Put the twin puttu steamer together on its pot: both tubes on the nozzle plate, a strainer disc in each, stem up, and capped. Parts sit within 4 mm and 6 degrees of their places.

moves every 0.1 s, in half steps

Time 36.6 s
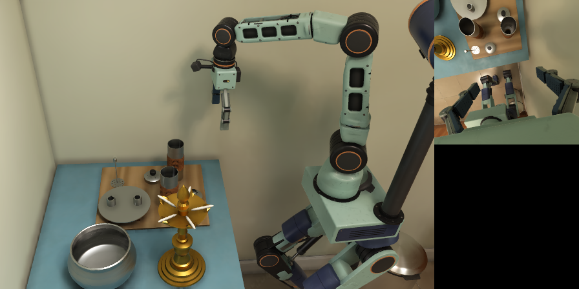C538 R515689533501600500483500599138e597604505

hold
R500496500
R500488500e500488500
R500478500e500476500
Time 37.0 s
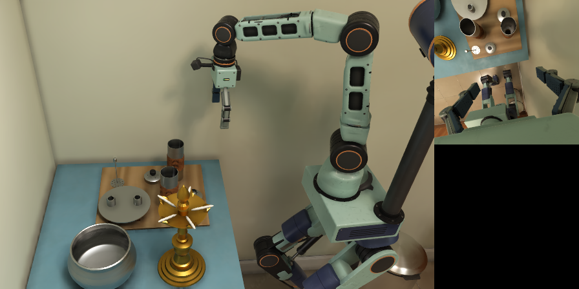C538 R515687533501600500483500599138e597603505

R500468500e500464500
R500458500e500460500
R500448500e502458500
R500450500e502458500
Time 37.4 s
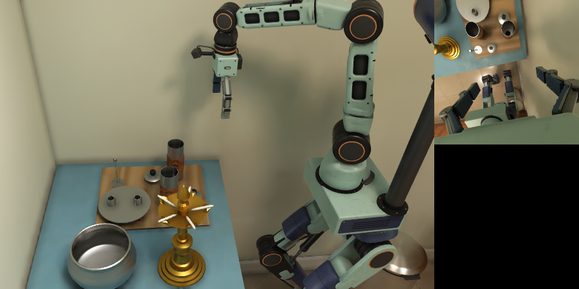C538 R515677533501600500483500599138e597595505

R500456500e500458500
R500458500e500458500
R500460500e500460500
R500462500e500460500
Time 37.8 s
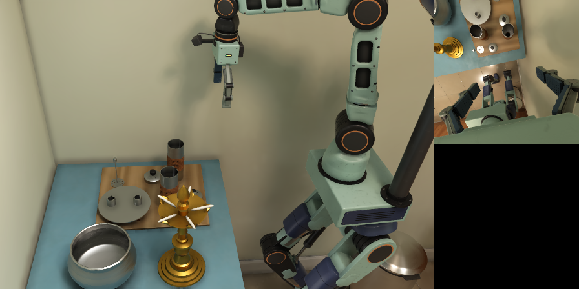C538 R515668533501600500483500599138e597586505

R500462500e500460500
R500458500e500460500
R500460500e500460500
R500462500e500460500
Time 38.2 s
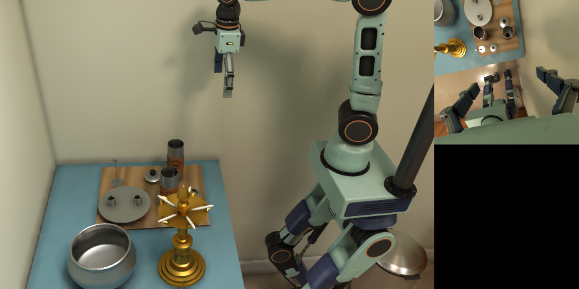C538 R515659533501600500483500599138e597577505

R500460500e500460500
R500460500e500460500
R500460500e500458500
R500460500e500458500
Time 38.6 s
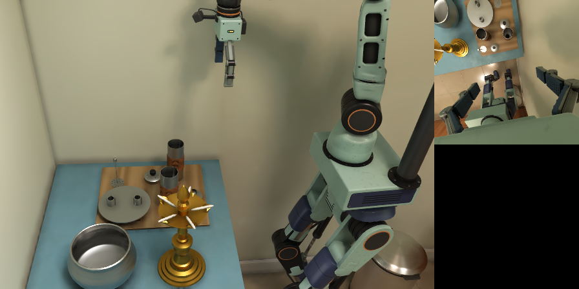C538 R515651533501600500483500599138e597568505

R500460500e500458500
R500462500e498458500
R500466500e498458500
R500476500e498466500
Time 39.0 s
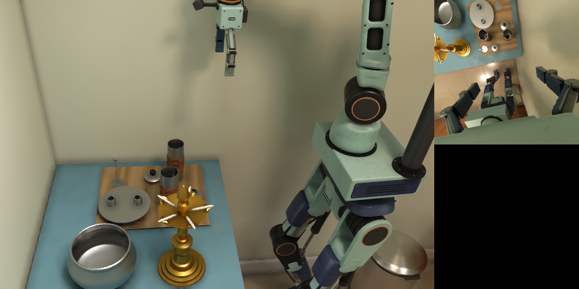C538 R515643533501600500483500599138e597559505

R500490500e498482500
hold
R500498500
hold
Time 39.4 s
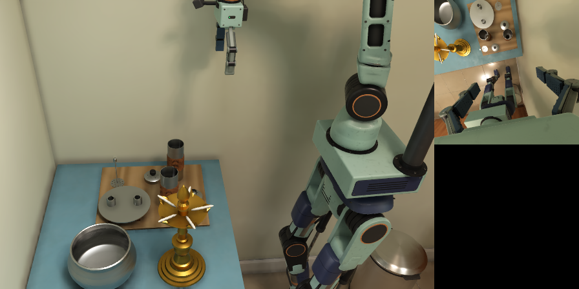C538 R515642533501600500483500599138e597556505

hold
hold
B501502499
B503507498
B507514495
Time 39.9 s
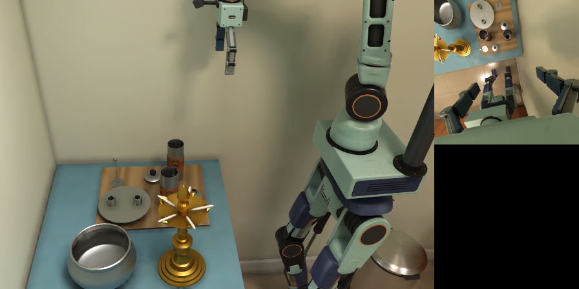C538 R515642532501600500483500599138e597556504

B510521493
B513526491
B515530490
B517533489
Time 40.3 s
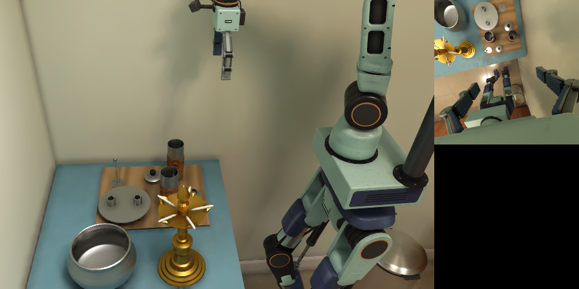C538 R512642523501600500486500599138e593556493

B517533488
B516532488
B515530489
B513527491
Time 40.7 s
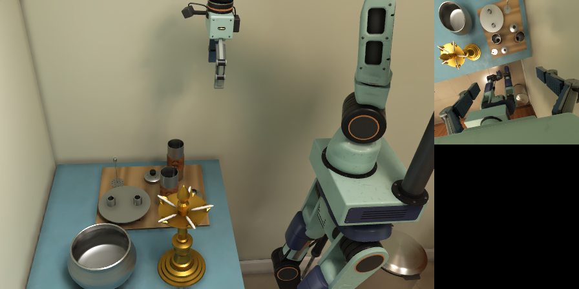C538 R508642511501600500489500599138e588556479

B511522493
B507515495
B504508497
hold
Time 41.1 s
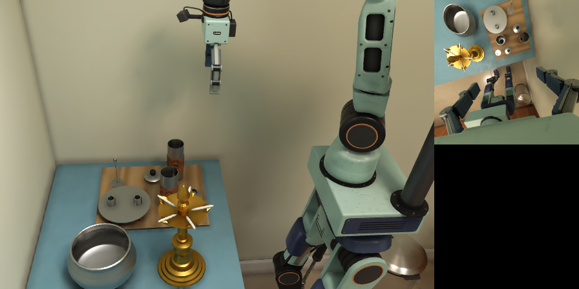C538 R506642505501600500491500600138e586556471

hold
hold
hold
hold
R494498499
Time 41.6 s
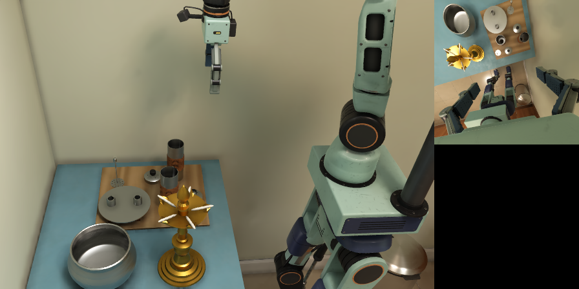C538 R506642506501600500491500600138e586556472

R486498499
R464516494500504500500
R444536492500512500500
R429554491500522500500
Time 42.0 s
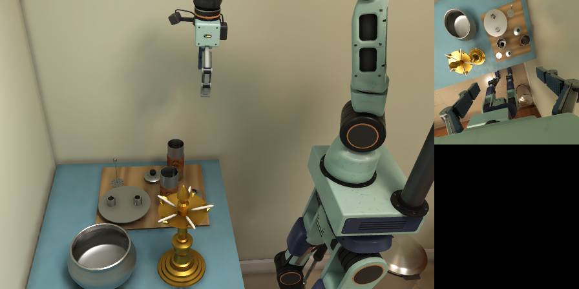C538 R499645505501600500495500600138e579558473

R425564491500532500500
R429566491500536502500
R433562490500538502497
R435560490500538502500
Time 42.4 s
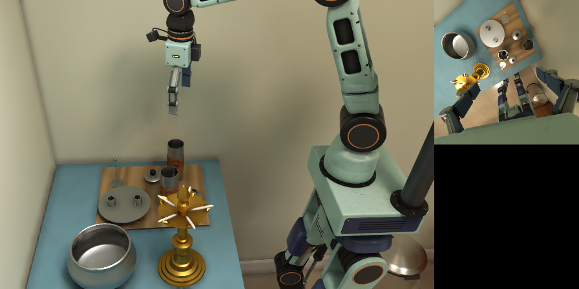C538 R484659502501600500521500598137e563564475

R433562492500538502496
R435564492500538502500
R437564491498536502500
R440566493498538502500
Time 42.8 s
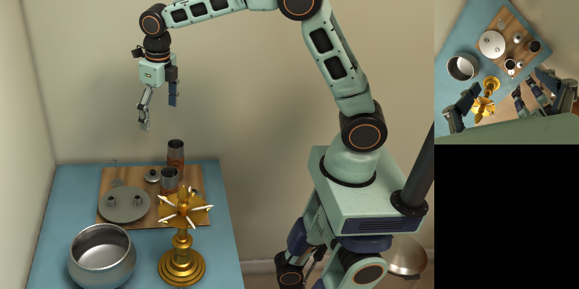C538 R469673500501600500547500588133e547572476

R442570492500538502497
R446572492500536502500
R448574493500538502500
R452576495500538502500
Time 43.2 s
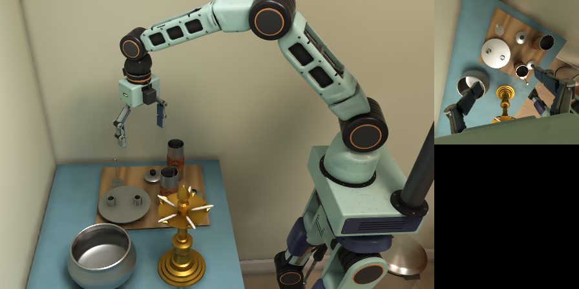C538 R457689499501600499571500571130e534584475

R454578494500536502500
R458580494500536502500
R464582494500538502500
R469586496500538502500
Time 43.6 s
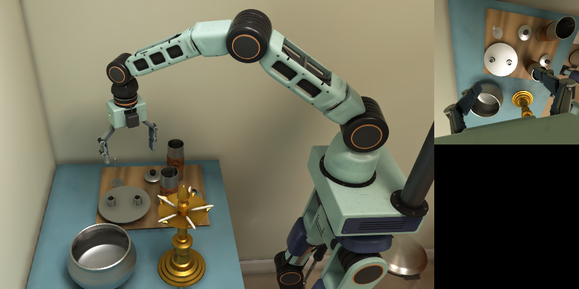C538 R448707498501600500588499548130e523598474

R473586497500536502500
R477590496500536502500
R481590497500536502500
R486590499500530502500
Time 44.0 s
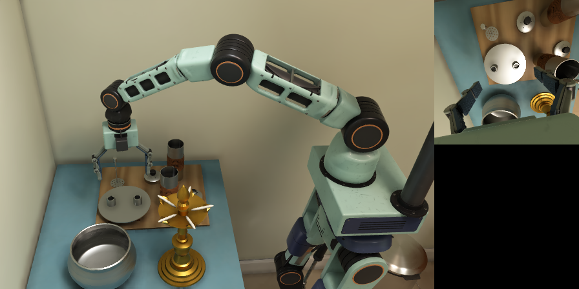C538 R443726497501600500598499521130e516613473

R490584500500520502500
R494566499500510502500
R498544500
R500524500
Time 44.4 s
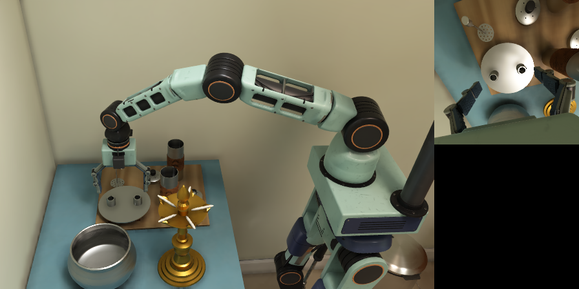C538 R442741497500600500599500512130e512623474

R500512500
R500506500500500500500
hold
hold
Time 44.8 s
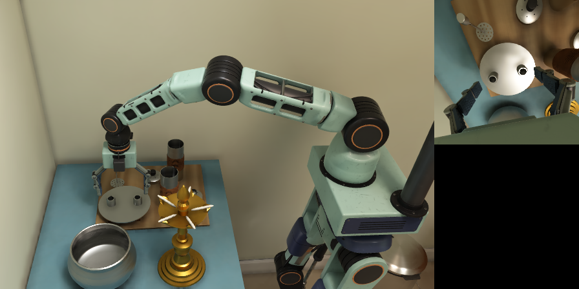C538 R442743497500600500599500512130e512625474

hold
R500504500
R502512500
R502526498
R502538498
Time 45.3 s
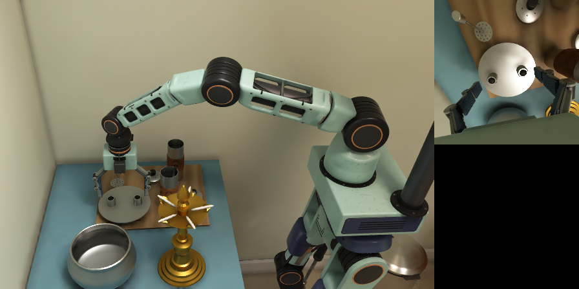C538 R442746497500600500599500512130e511626474

R502536500
R502528500
R500516500
R500510500
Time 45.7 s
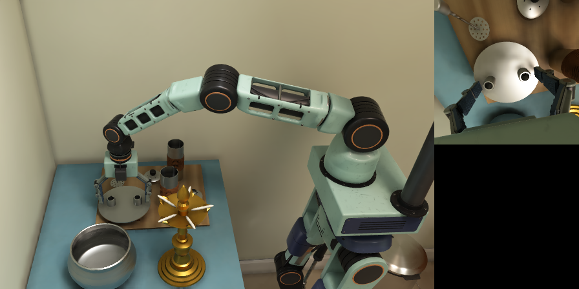C538 R442752496500600500599500512130e511631474

hold
hold
R500498500500500500468
hold
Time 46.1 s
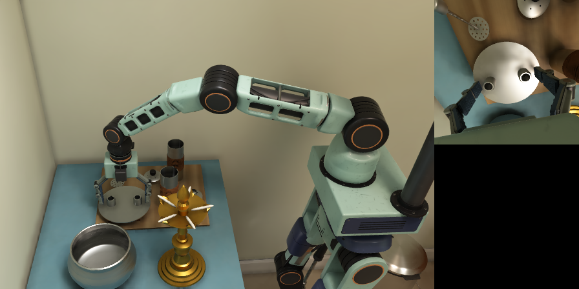C538 R442752497500600500599500512130e511631474

hold
hold
hold
hold
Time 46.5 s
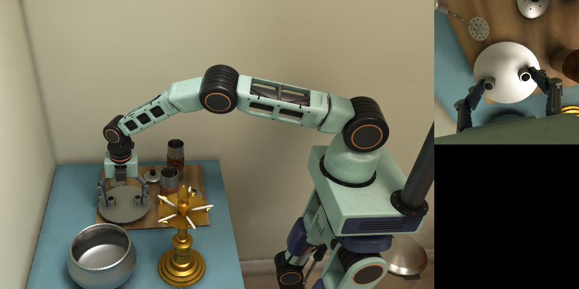C538 R442752497500600500599500512111e511631474

hold
hold
R498494500
R500482500
R499458496500492500500
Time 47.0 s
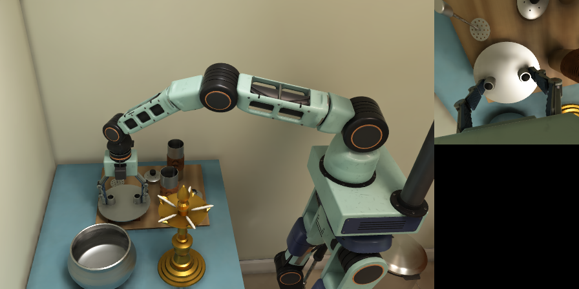C538 R442750497500600500599500513111e511630474

R500438490500482500500
R499434484500474500500
R498444480500468500500
R497450474500464500500
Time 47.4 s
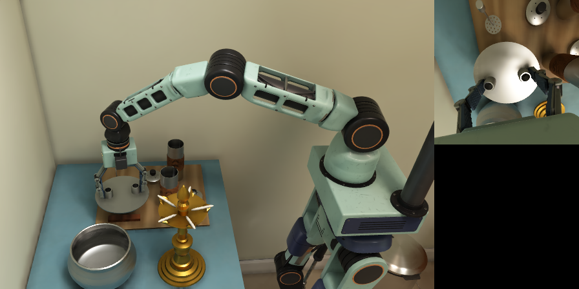C538 R442737493500600500594500533111e513620473

R498454470502462500500
R498460466500462500500
R497466462500464498500
R494468458500464500500
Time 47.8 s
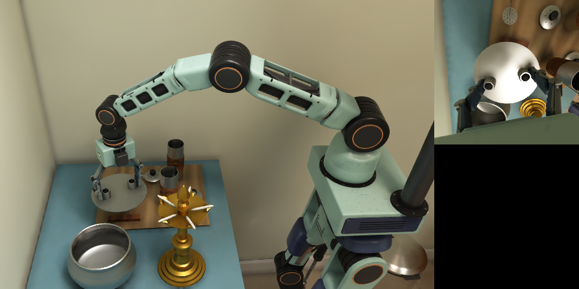C538 R441728485500600500581500558111e515613470

R496470454500464500500
R498474454500464500500
R496476454500464500500
R495480452500464500500
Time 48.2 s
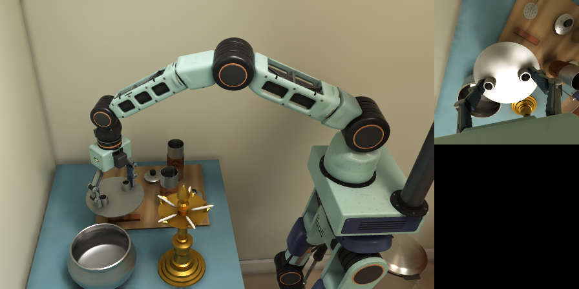C538 R440723475500600500562500578111e517610467

R495482450500464500500
R495484450500464500500
R494488448500464500500
R495492450500464500500
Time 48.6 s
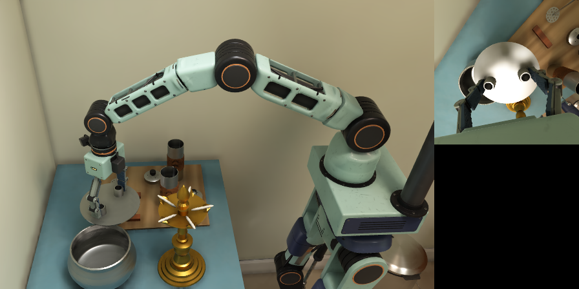C538 R439720464500600500538500592111e517609463

R496496448500464500500
R496498448500464500500
R494500448498464500500
R494504448498464500500
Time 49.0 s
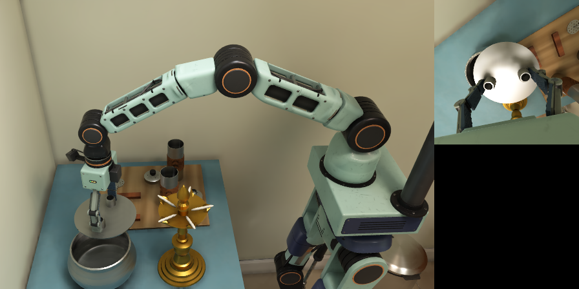C538 R438720454500600500514500599111e517610459

R494508446500466500500
R495512442500470500500
R496518444500474500500
R496518458500484500500
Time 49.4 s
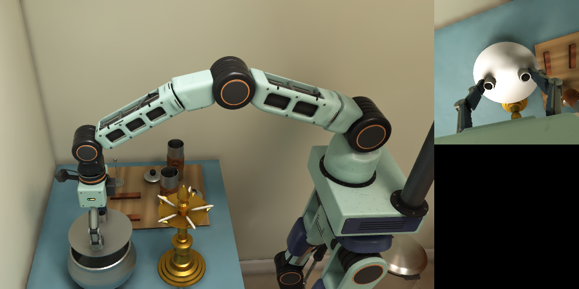C538 R437723440500600500489500599111e515615454

R498518476
R498512490
hold
R500500500
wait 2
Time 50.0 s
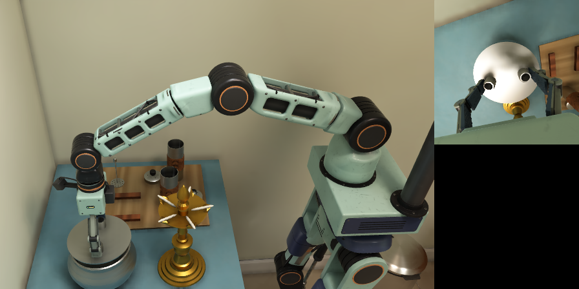C538 R437726438500600500489500599111e515618453

R500506500
R500512502
R500520502
R498526502
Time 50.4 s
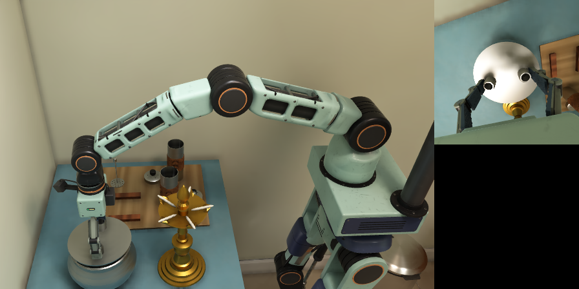C538 R437728439500600500489500599111e514619453

R498526500
R500520500
R500510500
R500506500
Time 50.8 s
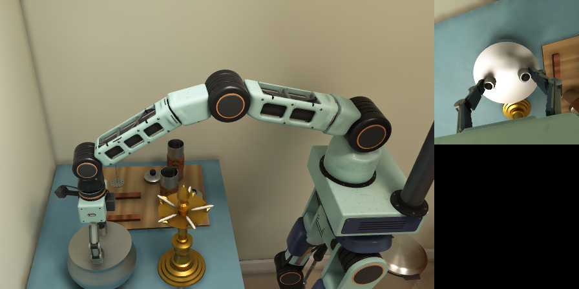C538 R437733439500600500489500599111e513622453

hold
hold
R500502500
R502502500500498500515
R502500500
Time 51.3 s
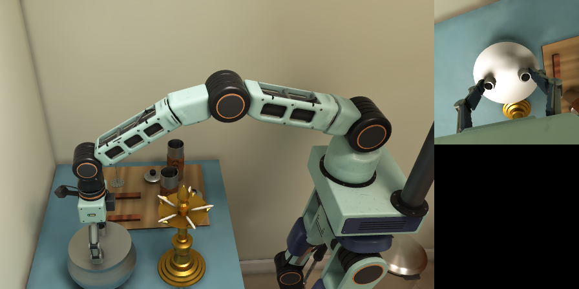C538 R437733439500600500488500599113e513622452

hold
hold
hold
hold
R500492500
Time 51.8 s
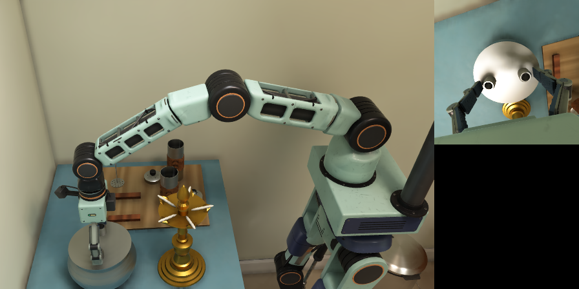C538 R437733439500600500488500599126e513622453

R500482502
R503464504
R508452513500500500496
R525452536
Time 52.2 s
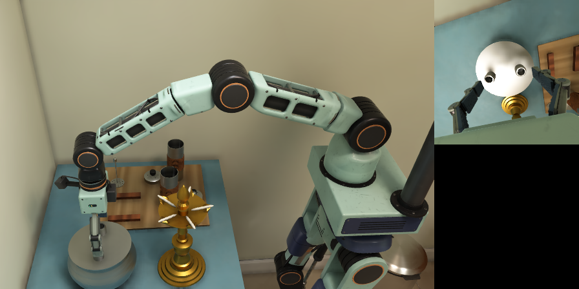C538 R438725441500600500488500599122e515616453

R542460563500500500485
R552468582
R557474589500500500474
R560478593
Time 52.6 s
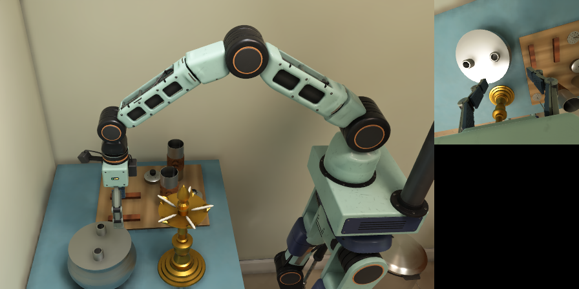C538 R450718458499600500488500599097e522600462

R562480594502500498475
R561482590
R562484592502502498493
R562486594
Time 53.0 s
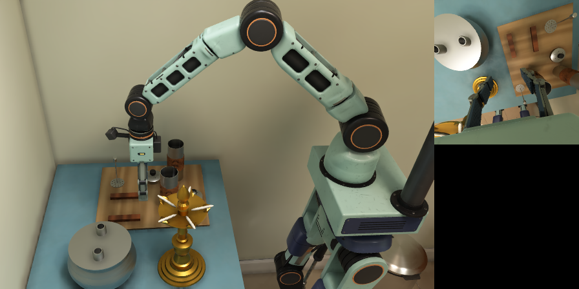C538 R463714479500600500488500599074e530588472

R559488591
R557490587
R551494580
R538500560
